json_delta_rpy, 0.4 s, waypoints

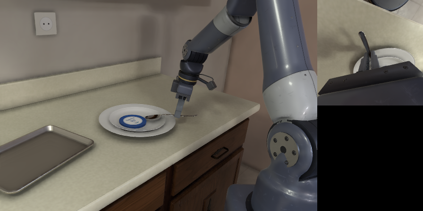R 246 -429 962, 15 -3 -99, 20 98 0, 8. Camera 388 438 1345, -8 -92 -38, -100 6 7

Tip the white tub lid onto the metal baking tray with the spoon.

{"arm": {"position": {"x": 5.0, "y": 8.1, "z": 0.0}, "grip": 0.05}}
